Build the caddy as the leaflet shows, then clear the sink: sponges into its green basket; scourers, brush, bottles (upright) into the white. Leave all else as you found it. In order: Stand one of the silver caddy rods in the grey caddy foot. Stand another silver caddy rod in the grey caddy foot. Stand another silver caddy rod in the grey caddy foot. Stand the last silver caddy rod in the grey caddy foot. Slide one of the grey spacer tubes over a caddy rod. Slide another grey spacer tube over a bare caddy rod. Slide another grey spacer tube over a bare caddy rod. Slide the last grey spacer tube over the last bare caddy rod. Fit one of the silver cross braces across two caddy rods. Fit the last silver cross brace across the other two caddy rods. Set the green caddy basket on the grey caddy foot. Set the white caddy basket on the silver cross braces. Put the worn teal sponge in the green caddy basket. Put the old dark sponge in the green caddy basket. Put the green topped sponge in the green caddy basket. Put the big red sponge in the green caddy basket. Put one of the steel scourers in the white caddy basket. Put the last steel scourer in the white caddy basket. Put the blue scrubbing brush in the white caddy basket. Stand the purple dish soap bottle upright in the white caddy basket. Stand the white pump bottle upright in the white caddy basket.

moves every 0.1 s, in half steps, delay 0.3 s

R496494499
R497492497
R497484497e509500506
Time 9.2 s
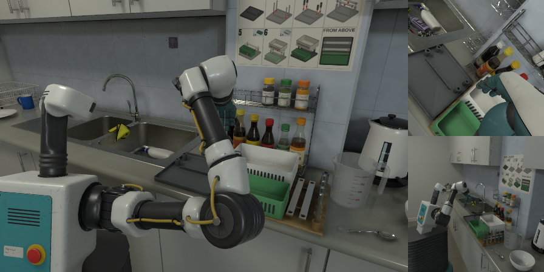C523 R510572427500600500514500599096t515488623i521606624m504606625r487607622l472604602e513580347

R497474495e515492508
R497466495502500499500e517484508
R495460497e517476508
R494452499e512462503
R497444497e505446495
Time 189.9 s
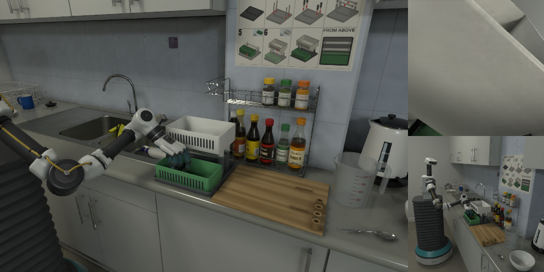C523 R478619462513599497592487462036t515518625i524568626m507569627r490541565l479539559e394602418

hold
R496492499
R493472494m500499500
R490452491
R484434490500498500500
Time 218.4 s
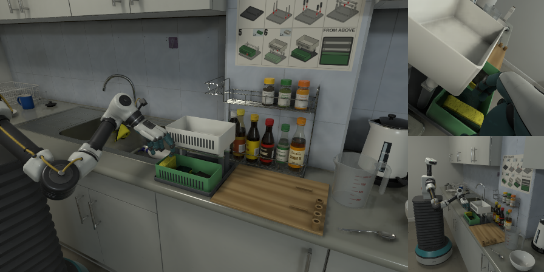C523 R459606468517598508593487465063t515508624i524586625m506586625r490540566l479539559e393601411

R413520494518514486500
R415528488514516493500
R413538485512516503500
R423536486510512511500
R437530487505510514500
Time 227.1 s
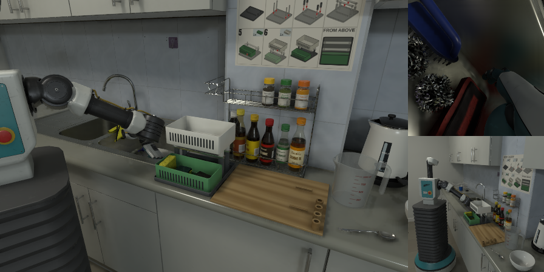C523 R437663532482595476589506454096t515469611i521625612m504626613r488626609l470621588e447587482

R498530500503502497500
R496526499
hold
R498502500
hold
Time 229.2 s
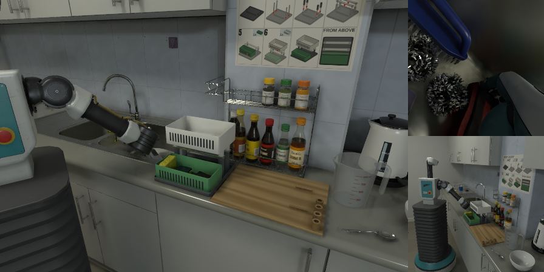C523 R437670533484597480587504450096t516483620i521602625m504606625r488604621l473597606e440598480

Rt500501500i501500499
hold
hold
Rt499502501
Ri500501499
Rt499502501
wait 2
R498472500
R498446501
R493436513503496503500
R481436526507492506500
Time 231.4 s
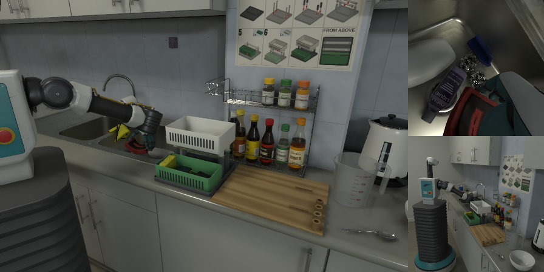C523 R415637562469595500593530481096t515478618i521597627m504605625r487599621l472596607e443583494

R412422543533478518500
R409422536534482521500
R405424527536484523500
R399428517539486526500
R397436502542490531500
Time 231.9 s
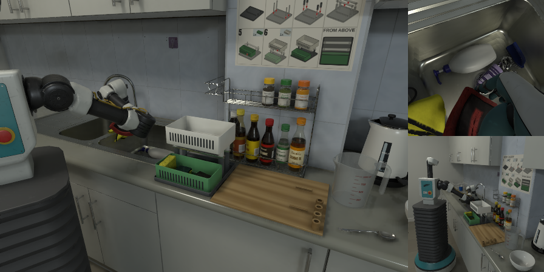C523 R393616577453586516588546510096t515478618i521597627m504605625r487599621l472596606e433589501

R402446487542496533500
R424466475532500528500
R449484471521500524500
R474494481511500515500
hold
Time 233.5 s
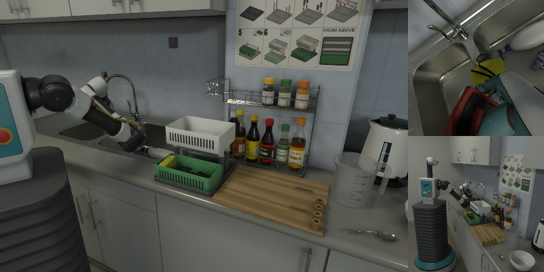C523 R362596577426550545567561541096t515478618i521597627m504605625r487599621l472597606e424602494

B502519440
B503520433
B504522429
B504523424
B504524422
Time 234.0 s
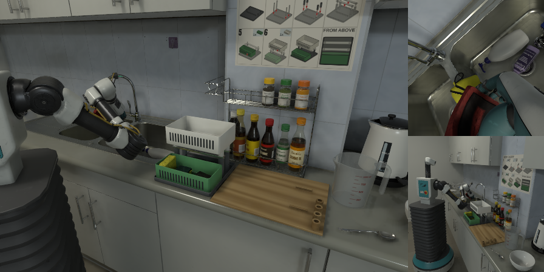C523 R382596569435550558573561529096t515478618i521597627m504605625r487599621l472597606e428602476

B504525419
B504525419
B504524419
B504524420
B503523425
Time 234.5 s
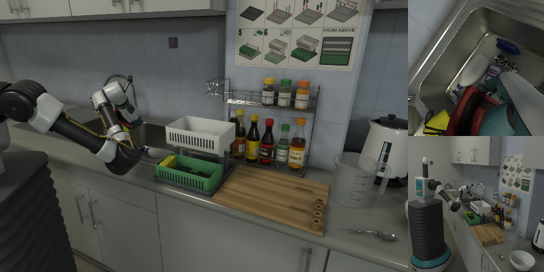C523 R410596549454550574579561507096t515478618i521597627m504605625r487599621l472597606e428601447

B503523428
B503521434
B503518440
B503516445
B502514454
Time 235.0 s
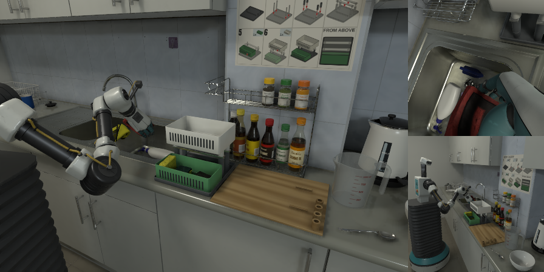C523 R432596521478550584577561484096t515478618i521597627m504605625r487599621l472597606e419601418

B501512463
B501509471
B501506480
B500503490
hold
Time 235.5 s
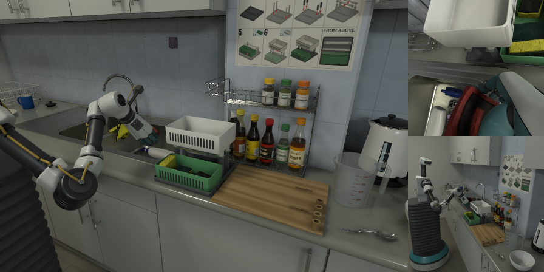C523 R441596500494550586573561469096t515478618i521598627m504605625r487599621l472597606e409601401

hold
hold
hold
R491492486490500489500
R488488466480500479500
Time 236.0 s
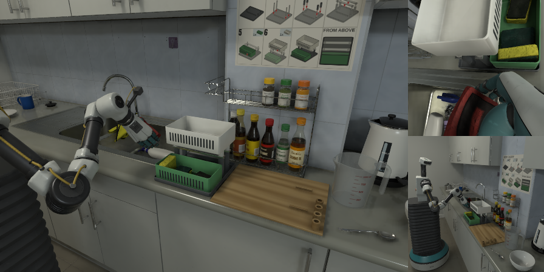C523 R443596495498550586571561466096t515478618i521598627m504605625r487599621l472597606e407601398

R491488442468502470500
R504492425457502465500
R525500422448500467500
R547508425443496472500
R574514433441492480500
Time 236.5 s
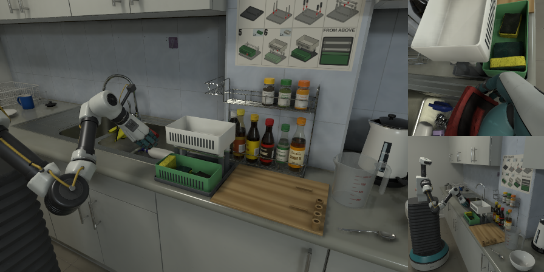C523 R442595488506561579578546459096t515478618i521598627m504605625r487599621l472597606e405604399

R595514440442488486500
R603510449450488494500
R607504450457490500500
R609498448465494502500
R605496449472496506500
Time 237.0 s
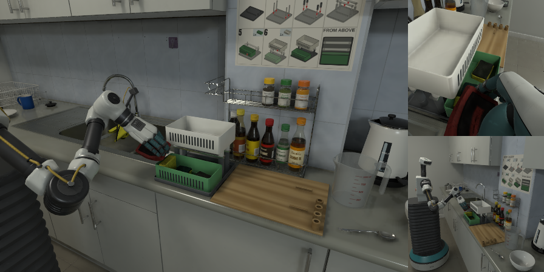C523 R458599467519589541588504452096t515478618i521598627m504605625r487599621l472597606e410596392

R588502459482496506500
R570510476491498504500
R544524498496500501500
R521536517
R510538527
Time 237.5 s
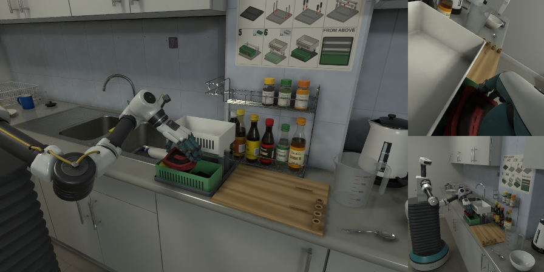C523 R486601453513598513591494459096t515478618i521598627m504605625r487599621l472597606e418583391

R507532522
R503518513
hold
hold
hold
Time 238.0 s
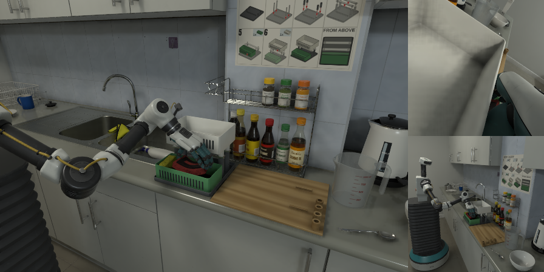C523 R493609456512599511591494459096t515478618i521598627m504605625r487599621l472597606e415593403

hold
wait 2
R497494497
hold
hold
R498496500
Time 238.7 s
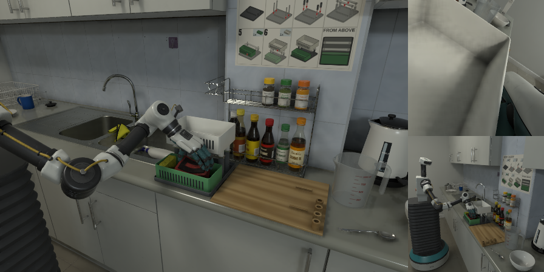C523 R494611456513599511591493459096t515478618i521599626m504605625r488598621l472597606e414594404

hold
Rt500502500i500503498m500502499r500502500l500503499
Rt499499499i500513494m500508496r500511497l500509495
Rt499496498i500517492m500513493r500515495l500518488
Rt499495497i500518490m500513492r500518493l500515490
Rt497496497i501515490r500513494
Rt499498497i501511490r500509496l500505495
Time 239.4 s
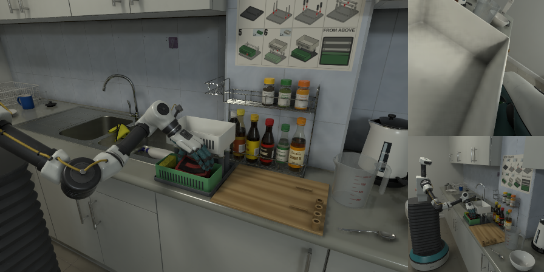C523 R494610456513599512591493459096t515478617i521602625m504608624r487601621l472600605e414593403

Rt501500499i500504496r500504498
Rt503500500i500499501
R494484492
R486464480t501499500
R480448473
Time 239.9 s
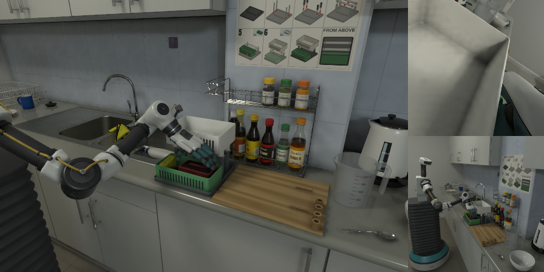C523 R494610456513599512591493459096t513474614i521623612m504621616r487621613l472616593e414593403

R476442472500500498500
R460454496506502493500
R432474535512504482500
R409488560524506477500
R400488564532510477500
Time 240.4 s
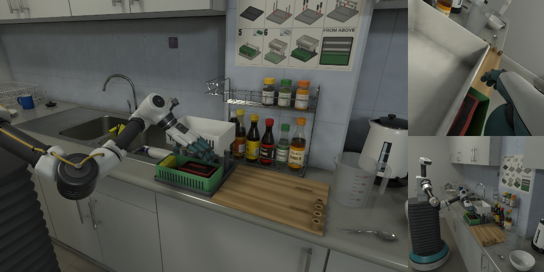C523 R490601451514598512591492458096t515473614i521620615m504621616r487621613l472617592e418584392

R398486558539514483500
R398486549548518489500
R404486541550520496500
R412490532553524502500
R423498537553528511500
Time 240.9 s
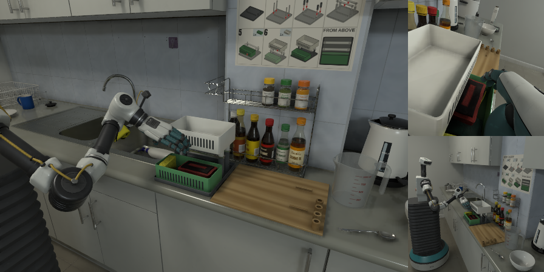C523 R469597465532589532585487449096t515473614i521620615m504621616r487622613l472617592e408600397

R438510545553530519500
R462526563543530525500
R491544582530530530500
R511552593516524528500
R524550590502518525500
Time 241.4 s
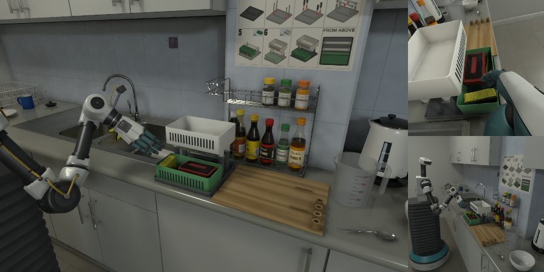C523 R447595476541567562570521431096t515473614i521620615m504621616r487622613l472617592e387617416

R527542576493512519500
R527536566490510516500
R525532557486506515500
R525526551483504512500
R524520547479504511500
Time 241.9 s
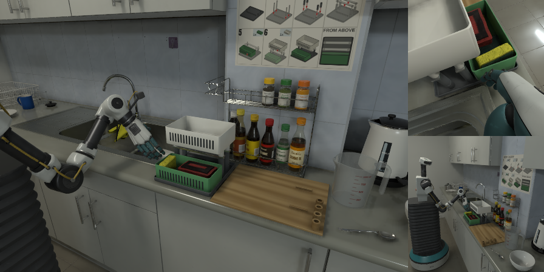C523 R450609498538569561546543422096t515473614i521620615m504621616r487622613l472617592e380614441

R521516542477504511500
R516510535477502509500
R514504526480500506500
R510498517485498505500
hold
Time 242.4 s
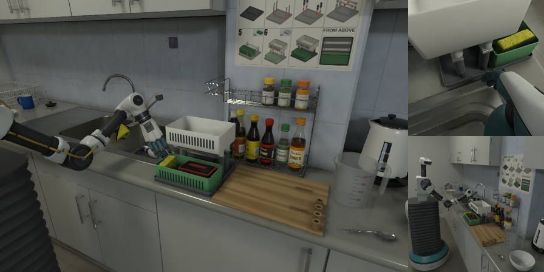C523 R457617512531583546537534413096t515473614i521620615m504621616r487622613l472617592e383602458

R498496500498500500500
R497496497
hold
B503503502
B511512508
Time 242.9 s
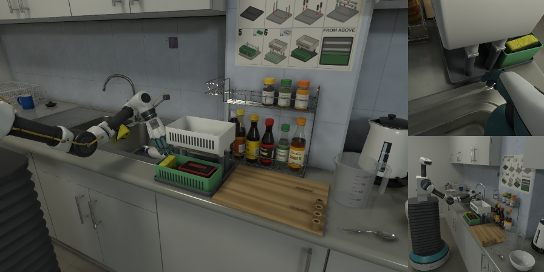C523 R460618516528589536537525410096t515473614i521620615m504621616r487622613l472617592e385594465

B521523515
B529532521
B533536524
B530533522
B522524516
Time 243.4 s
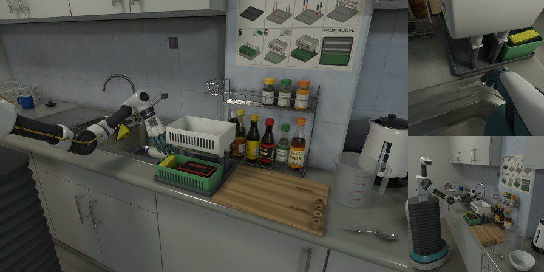C523 R456618524527589537539525411096t515473614i521620615m504621616r487622613l472617592e381594473

B512513509
hold
hold
hold
hold
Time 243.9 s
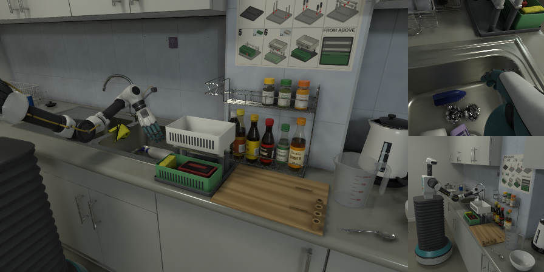C523 R440618555525589538545524414096t515473614i521620615m504621616r487622613l472617592e371595496

hold
hold
hold
hold
hold
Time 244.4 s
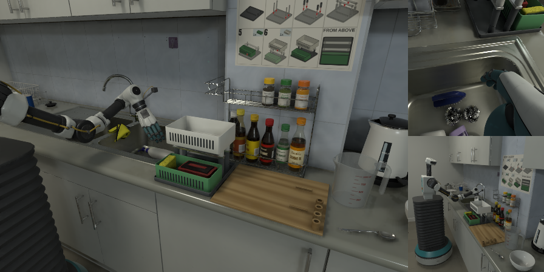C523 R441618554525589538545525414096t515473614i521620615m504621616r487622613l472617592e371594497

hold
Rl500500501
Rt500502502i501497502m500499501r500496501
Rt503506505i501492506m501495504r500474505l500490508
Rt500511507i502491507m502490507r501432489l503454514
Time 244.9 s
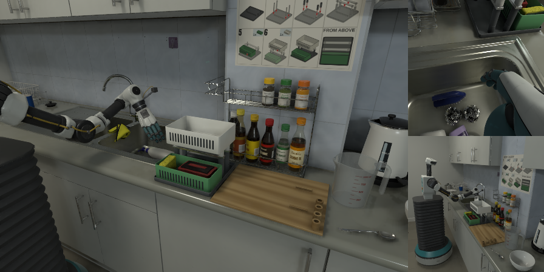C523 R441618554525589539545525414096t515473614i521620615m504621616r487622613l472617592e371594497

Rt500512506i502488507m502488507r502426461l507427492
Rt499509504m501490505r502451450l506437463
Rr502484468l505468455
hold
Rr500500498
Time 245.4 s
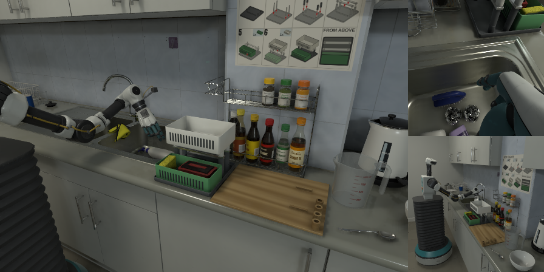C523 R441618554525589539545525414096t515484622i524609623m506610624r489546591l475555598e371594497

R499504496t500508501i500492501m500491500r500500496l500500497
R503528488497496503500t500512501i500488501m500487500r500500496
R507558481492492506500t499514501i500487500m500488500
R508590477490490508500t500511501i500491500m500494500
R508606475490490508500m500495500
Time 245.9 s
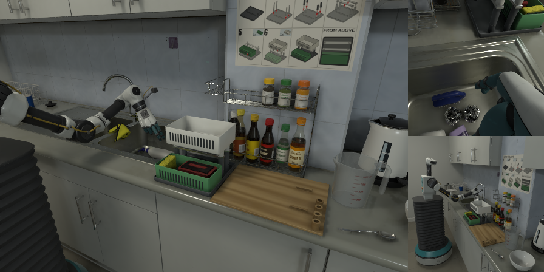C523 R441620553524589538545525414096t515490623i524601625m506601625r490540568l478539560e371594496

R506614477492490508500i500497500m500495500
R505606481494490509500i500499500m500499500
R501582488t500499500i500497500m500496500r500500499
R499550496500498502500t500499500i500499500m500499500
R496522499t500504500i500498500m500497500
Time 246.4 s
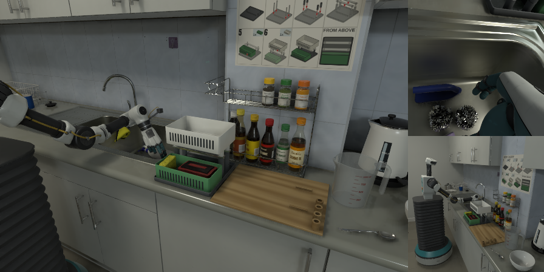C523 R443647547514594532551521416070t515504625i524588625m506589625r490540567l478539559e372599491

Rt500509500i500496500m500496500r500500497l501501498
Rt500499499i500501500m500501500r500500499l501500500
Rt500498499r500500501
R499500498
R497510497496496501500l500500501
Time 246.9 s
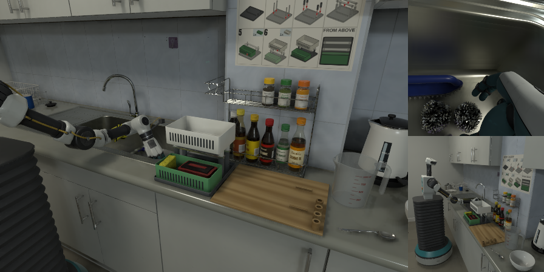C523 R443657546511594532552522417061t515509625i524585625m506586625r490540564l479540558e372599491

R493520496491494502500i500501500
R493530496493494502500
R495534497496496501500
R497530497
R497524497
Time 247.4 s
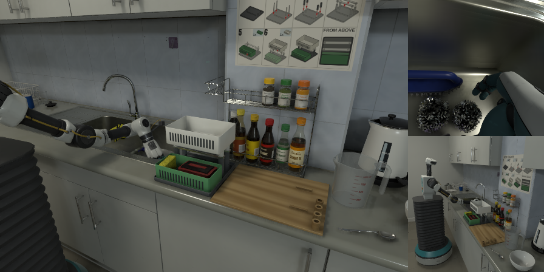C523 R443661546509595528554519418068t515505624i524588625m506589625r490540566l479539560e372598492

hold
R498498500
hold
hold
Rt500510500i500492500m500492500
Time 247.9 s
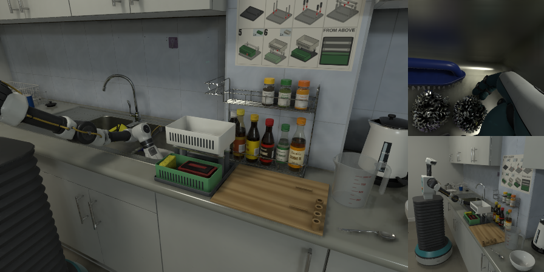C523 R443668546509596527555518418068t515505624i524588625m506589625r490540566l479539560e373595495

R497496497t500514500i500488500m500488500
Rt500513500i500488500m500488500
Rt500511500i500488500m500488500
Rt500509500i500488500m500488500
Rt500509500i500487500m500488500
Rt500510500i500493500m500489500
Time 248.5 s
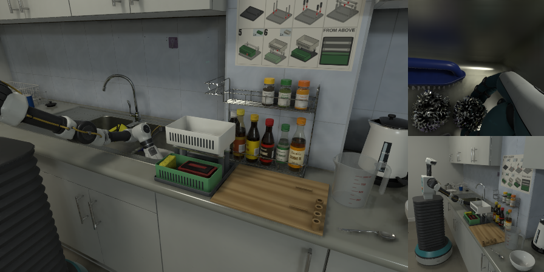C523 R443668546509596527555518418046t515517624i524578626m506578625r490540566l479539560e373595495

Rt500511500i500492500m500494500
Rt500502499i499495499m500498499
Rt501508498i499491498m500494498r500500499l500500499
Rt501514496i498489497m500491497r500500497l500500497
Rt501517496i499489497m500490497l501500497
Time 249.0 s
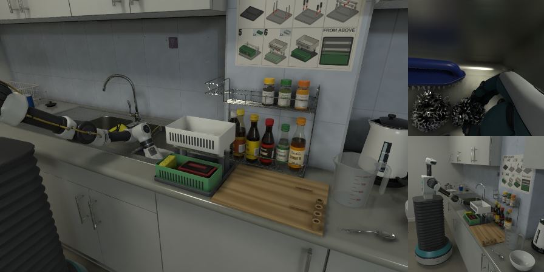C523 R443668546509596527555518418026t515524625i524566626m506565626r490540566l479539560e373595495

R498488500r500500497
R498470500r500500497l501501498
R498446500l501500498
R497422505t501512497r500500497l500500498
R499404512498498500500i499493498r500500497l500500498
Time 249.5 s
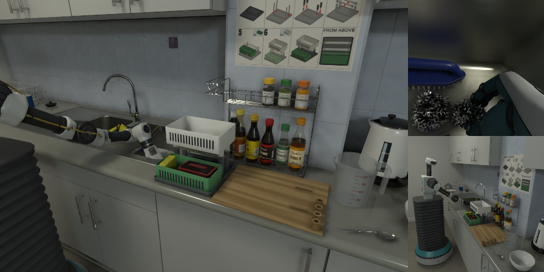C523 R443667546509596527555518418015t515529624i524559625m506559625r490540563l479539557e373595495

R506388520499496498500l500500498
R515378524499494498500r500501497l500501498
R524374518499494498500l500501498
R534374506499496498500t501511497
R540380495500496498500t501510498i498495499r500501499l500501499
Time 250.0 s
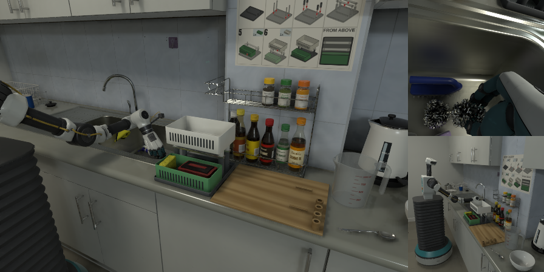C523 R443647549509596527556517419013t515530624i524558625m506559625r490540559l479540554e373596494

R548380487503494497500l500501499
R553386476503494497500t501509498m500496499r499501499
R557390466503496497500r499501499
R560398457504496499500t501507498i500495498r499502500
R564404448505496497500t501505499i500496499m499497499r500501501l500500501
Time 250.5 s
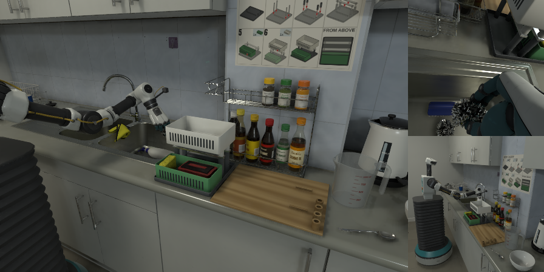C523 R453615550510596528560516422014t514530624i523558626m506559625r490541557l478541551e380584498

R567410436503496497500t501504499r500500502l501499502
R566420430503496497500m500498499r500499503l501499503
R569424420503496497500t501505499i499497499r500499504l501499503
R566436413501496496500l500499503
R564446406501496496500r500499503
